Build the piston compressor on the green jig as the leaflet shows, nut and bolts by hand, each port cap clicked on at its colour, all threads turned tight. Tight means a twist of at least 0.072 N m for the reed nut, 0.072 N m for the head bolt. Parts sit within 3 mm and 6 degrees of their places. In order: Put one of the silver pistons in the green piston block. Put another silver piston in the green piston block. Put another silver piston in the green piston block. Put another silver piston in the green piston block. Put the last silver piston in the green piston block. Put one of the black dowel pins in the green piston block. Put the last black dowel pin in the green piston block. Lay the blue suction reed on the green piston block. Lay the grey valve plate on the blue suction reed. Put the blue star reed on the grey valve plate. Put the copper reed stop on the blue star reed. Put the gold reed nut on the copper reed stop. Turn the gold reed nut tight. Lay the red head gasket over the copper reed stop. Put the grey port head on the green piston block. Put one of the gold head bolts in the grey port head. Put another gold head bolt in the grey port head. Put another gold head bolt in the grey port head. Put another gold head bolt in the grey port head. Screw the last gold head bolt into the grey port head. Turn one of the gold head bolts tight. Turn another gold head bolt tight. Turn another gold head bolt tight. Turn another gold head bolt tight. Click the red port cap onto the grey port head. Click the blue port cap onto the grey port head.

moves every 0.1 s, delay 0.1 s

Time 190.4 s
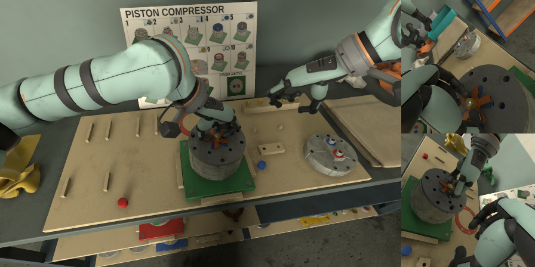C552 R545560318500600500405500533018t514518590i514561591m505537563e621523264 L510576313500600499403500474011t515477590i514444592m505463562e417548296 E499537

L499498499500475499500t500496500i501505500
L499498499
Lt500497500i500505500
Li500505500
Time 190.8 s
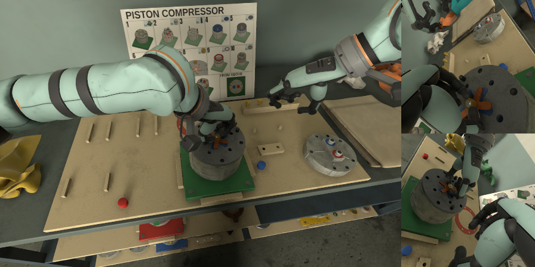C551 R545560318500600500405500533018t514518590i514561591m505537563e621523264 L510576313501600500415500447006t515474590i515448592m505463562e416544297 E499537

Lt499503500i500505500
Lt500502500i500501500
Lt500494497i501506496m500500499
Lt502486494i503512492m500500497
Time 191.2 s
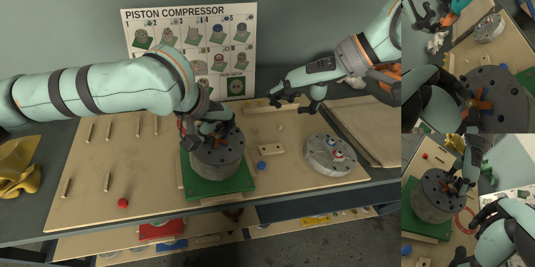C551 R545560318500600500405500533018t514518590i514561591m505537563e621523264 L510576313500600500415500448006t515475590i515451592m505463562e416544297 E499537

Lt502482491i504516489
L499498498500501500500m500500497
L499498498500511500500t502482490i504518488m500500497
L500499498500523500500
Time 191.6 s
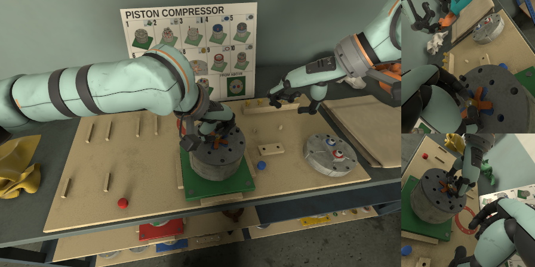C551 R545560318500600500405500533018t514518590i514561591m505537563e621523264 L510576313500600500413500450003t515472590i515451592m505463559e416544297 E499537

L500499498500527500500m500500497
L500499498500526500500
L500499498500525500500
L501499497500525500500m500500498
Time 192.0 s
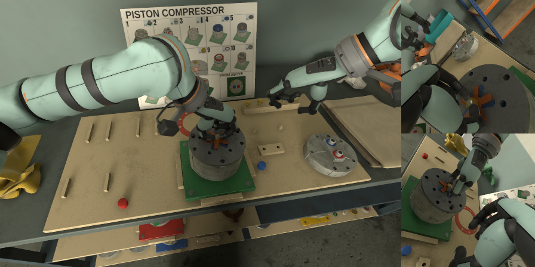C552 R545560318500600500405500533018t514518590i514561591m505537563e621523264 L510576313500600499401500487003t517472590i515451592m505463555e417548296 E499537

L500499497500524500500
L500499496500521500500
L500499496501513500500m500499499
Lt498486492i503514490
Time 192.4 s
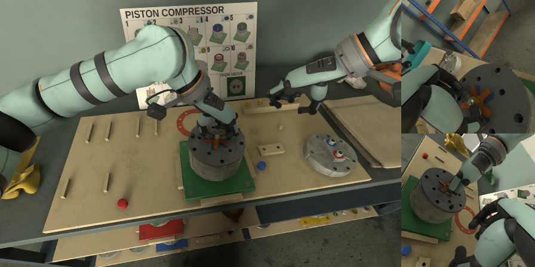C552 R545560318500600500405500533018t514518590i514561591m505537563e621523263 L510576313500600500402500520003t518473591i515451592m505463554e421551297 E499537

Lt499495498i501505498m501500500
Lt502501500i500499500m500501501
Lt502502500i500498500
Lt502502500
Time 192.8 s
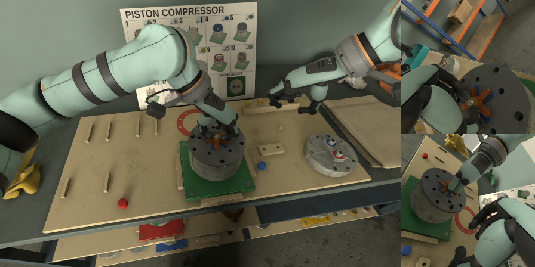C552 R545560318500600500405500533018t514518590i514561591m505537563e621523263 L510576313500600500402500521005t516474591i515450592m506463554e422551297 E499537

L499499498500500500500t501502500i499497500
Lt500505500i499494500m500500501
Lt498503500m500500504
Lt498501499i500496499m500500505
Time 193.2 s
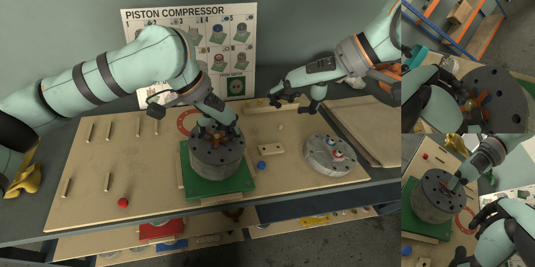C551 R545560318500600500405500533018t514518590i514561591m505537563e621523264 L510576313500600500402500521011t517478591i515446592m505464555e422551298 E499537

Lm500500505
Lt499499500m500500504
Lt499499500i500501500m500500503
hold
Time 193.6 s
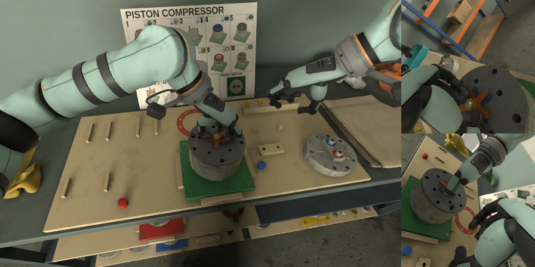C551 R545560318500600500405500533018t514518590i514561591m505537563e621523264 L510576313500600500402500521012t515478590i515443591m505464561e422551298 E499537

hold
L499498498500515500500
L499498498500529500500
L500499498500533500500
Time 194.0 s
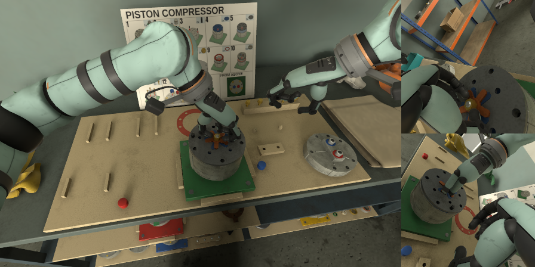C551 R545560318500600500405500533018t514518590i514561591m505537563e621523264 L510576313500600500407500536011t515477590i515444591m505464562e423551298 E499537

L500499498500531500500
L500498498500519500500
L499498499500507500500
hold
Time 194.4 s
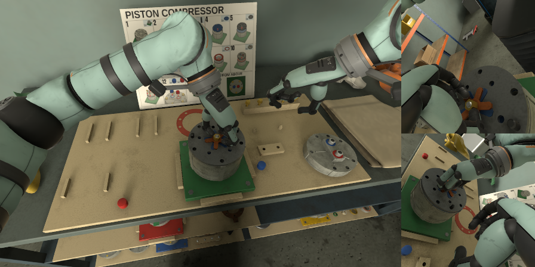C552 R545560318500600500405500533018t514518590i514561591m505537563e621523264 L510576312500600499426501567011t515477590i515444591m505464562e431550300 E499537

Lt500498500i500503500
Lt500496500i501505500
Lt500496500
Lt500497500i501505500
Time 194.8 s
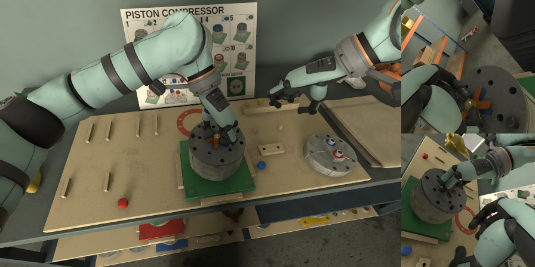C551 R545560318500600500405500533018t514518590i514561591m505537563e621523264 L510576313500600500426500568007t515475590i515448592m505464562e432550300 E499537

Lt500498500i500505500
Lt499503500i500505500
Lt500499499i500503499
Lt501491495i502509494m500500498
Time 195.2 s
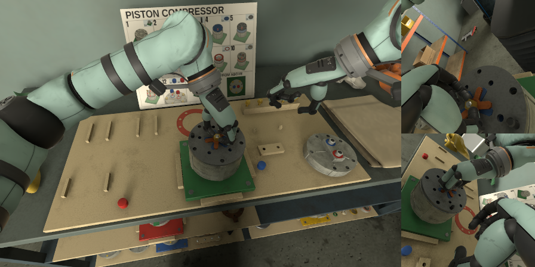C551 R545560318500600500405500533018t514518590i514561591m505537563e621523264 L510576312500600500426500567005t515475591i515452592m505464562e432550300 E499537

L499499499t502483491i503514489m500500497
Lt502483491i504515489
Lt502481490i504517488m500500497
hold
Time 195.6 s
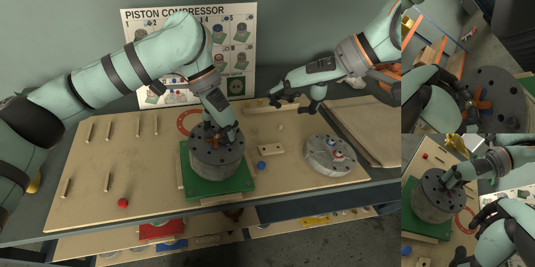C551 R545560318500600500405500533018t514518590i514561591m505537563e621523264 L510576312500600500426500567003t515473590i515452591m505464559e432550300 E499537

L499498499500498500500m500500497
L499499499500490500500
L499499499500481500500
L498499500500472500500m500500498e482507496
